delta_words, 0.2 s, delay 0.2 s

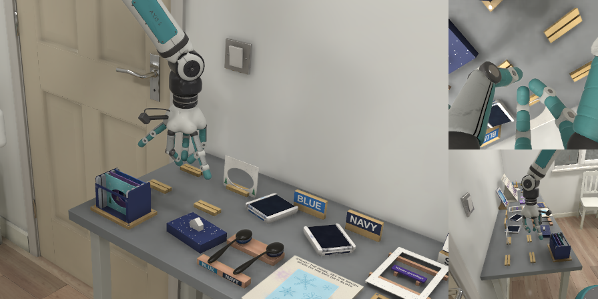R -72 648 1366, -1 100 6, 64 -4 77, 15, tips 0 -15 146, 113 -36 129, 9 12 147, -9 12 147, -110 -35 132. Camera 772, 2 41 91, 100 -4 0

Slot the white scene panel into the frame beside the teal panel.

R right 89 down 2 away 43 tipnear 2 open 1t500500500i501500500m500500500r500500500l496499496
